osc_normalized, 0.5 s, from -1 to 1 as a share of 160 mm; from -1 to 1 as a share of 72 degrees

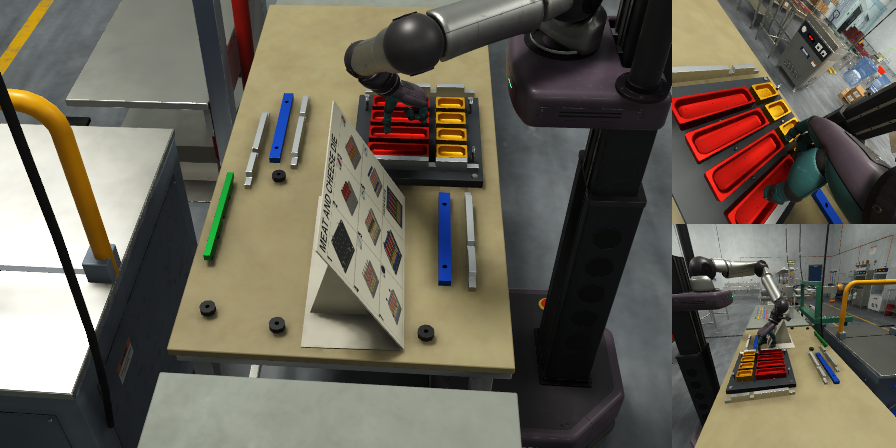R 349 -116 948, 1 1 -100, -89 -45 -1, 51, tips 15 2 125, 15 92 125, 6 44 74, -10 41 64, -22 39 58. Base. Camera 342 1354 2058, 9 -71 -70, -100 -9 -3

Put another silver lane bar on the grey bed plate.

[0.505, -0.310, 0.006, -0.003, 0.006, 0.278, -0.08, 0.000, 0.000, 0.000, 0.000, 0.000, 0.000, 0.000, 0.000, 0.000, 0.000, 0.000, 0.006, 0.002, -0.001, 0.006, 0.000, 0.000, 0.000]
